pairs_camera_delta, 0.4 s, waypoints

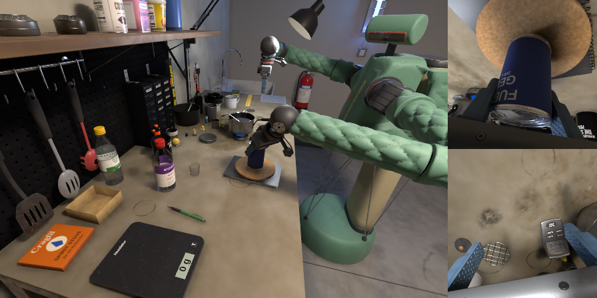R 220 -331 1151, -2 86 50, -25 48 -84, 110. L 121 4 815, -30 45 84, -86 24 -44, 61. Camera 506, 2 -86 -50

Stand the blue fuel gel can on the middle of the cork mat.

R: position x=+0 y=+0 z=+0 rotation rx=+0.0 ry=+0.0 rz=+0.1 | L: position x=+1 y=-1 z=-1 rotation rx=-0.1 ry=+0.0 rz=+0.1 grip=+21
